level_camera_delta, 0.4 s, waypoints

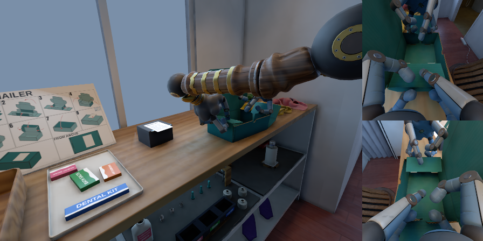R 307 205 777, -69 59 -42, -2 57 82, 14, tips 0 0 179, 34 0 132, 0 34 132, -34 0 132. L 185 215 695, 70 57 43, 72 -58 -39, 15, tips 0 1 179, 34 0 132, 0 -34 132, -35 0 132. Base. Camera 305, -2 30 95, 100 6 0

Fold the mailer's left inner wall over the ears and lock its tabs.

R500506497498500502503i500500500m499503502r497502503 L502508503493499511499t500500500i500500500m500500500r501500500 B500500500
